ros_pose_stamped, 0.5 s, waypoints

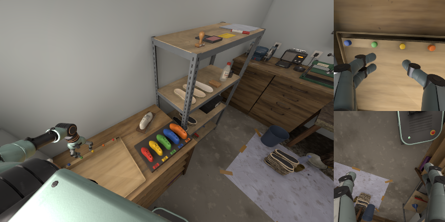R 181 -279 937, 1 -10 -99, 15 98 -10, 126, tips 0 -75 146, 12 74 147, -12 74 147. L 265 661 934, -6 4 -100, 85 -52 -7, 50, tips 0 34 146, 12 -33 147, -12 -33 147. Base. Camera 126 30 1680, 65 24 -72, 35 -94 0
right_pose: {position: {x: 0.1812, y: -0.2792, z: 0.9375}, orientation: {x: 0.074, y: 0.996, z: -0.050, w: 0.009}}
right_gripper: {position: 0.1261}
right_thumb: {thumb_x: 0.0000, thumb_y: -0.0749, thumb_z: 0.1456}
right_index: {index_x: 0.0115, index_y: 0.0737, index_z: 0.1467}
right_middle: {middle_x: -0.0115, middle_y: 0.0737, middle_z: 0.1467}
left_pose: {position: {x: 0.2654, y: 0.6615, z: 0.9340}, orientation: {x: -0.871, y: -0.490, z: 0.017, w: 0.033}}
left_gripper: {position: 0.0496}
left_thumb: {thumb_x: 0.0000, thumb_y: 0.0336, thumb_z: 0.1458}
left_index: {index_x: 0.0115, index_y: -0.0331, index_z: 0.1467}
left_middle: {middle_x: -0.0115, middle_y: -0.0331, middle_z: 0.1467}
base: {forward: 0.0000, left: 0.0000, turn_left: 0.000}

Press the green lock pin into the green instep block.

right_pose: {position: {x: 0.1813, y: -0.2793, z: 0.9374}, orientation: {x: 0.074, y: 0.996, z: -0.049, w: 0.009}}
right_index: {index_x: 0.0115, index_y: 0.0736, index_z: 0.1468}
right_middle: {middle_x: -0.0115, middle_y: 0.0736, middle_z: 0.1468}
left_pose: {position: {x: 0.2386, y: 0.7020, z: 0.9146}, orientation: {x: -0.868, y: -0.495, z: 0.021, w: 0.037}}
left_thumb: {thumb_x: 0.0000, thumb_y: 0.0339, thumb_z: 0.1454}
left_index: {index_x: 0.0115, index_y: -0.0328, index_z: 0.1466}
